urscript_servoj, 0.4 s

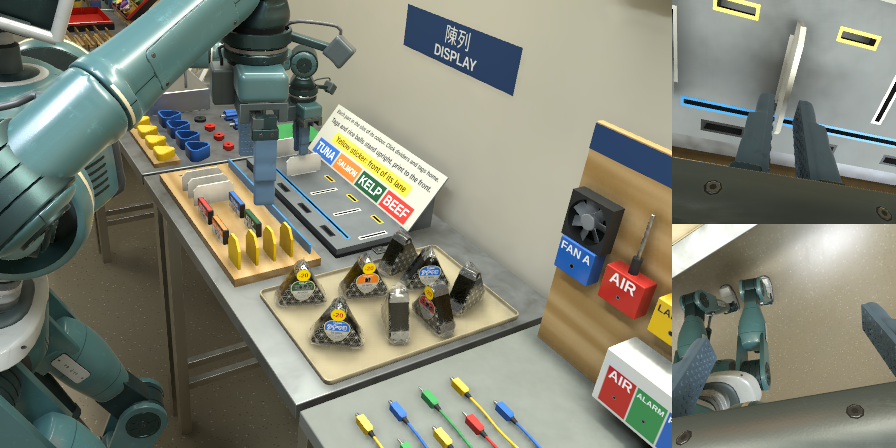R joints 164 59 -125 100 -50 115 -141, 324 -331 412, 0 0 -100, 0 -100 0, 110. L joints 87 55 -89 66 89 -88 26, 545 434 89, 1 0 -100, 27 -96 0, 16. Torso joints 392. Base. Camera 229 -979 725, 24 83 -50, 97 -25 7
servoj([2.8645, 1.0314, -2.1737, 1.7518, -0.8733, 2.0118, -2.4585]) # right
rq_move(0) # right
servoj([1.5235, 0.9554, -1.5572, 1.1443, 1.5516, -1.5307, 0.4578]) # left
rq_move(218) # left
set_torso([0.392])
set_base([0.000, 0.000, 0.0000])

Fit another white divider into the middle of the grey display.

servoj([1.5160, 1.2700, -1.5159, 1.6837, 1.5511, -1.5726, 0.6819]) # left
